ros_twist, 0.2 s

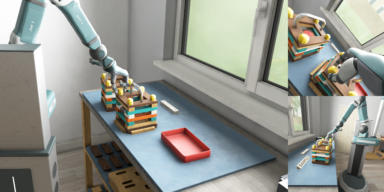R 279 -380 178, -4 -4 -100, 53 -85 1, 16, tips 16 25 124, 16 68 125, 6 43 72. Base. Camera -1079 -396 714, 92 -7 -38, -6 -100 3

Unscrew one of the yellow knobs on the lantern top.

twist: {linear: {x: -0.007, y: 0.001, z: -0.005}, angular: {x: 0.43, y: -1.23, z: -1.76}}
gripper: {position: 0.012}
thumb: {thumb_x: -0.005, thumb_y: 0.008, thumb_z: 0.001}
index: {index_x: 0.000, index_y: -0.007, index_z: 0.005}
middle: {middle_x: 0.000, middle_y: 0.000, middle_z: 0.014}
cmd_vel: {linear: {x: 0.000, y: 0.000}, angular: {z: 0.00}}
